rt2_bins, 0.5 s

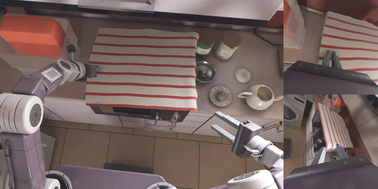R 365 -358 1298, 58 58 -58, 71 -1 70, 45. L 573 139 1200, 48 -21 -85, -13 -98 17, 10. Camera 158 -109 2122, 32 4 -95, 10 -99 0

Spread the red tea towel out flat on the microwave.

0 126 133 128 126 128 128 152 122 134 151 125 129 131 231
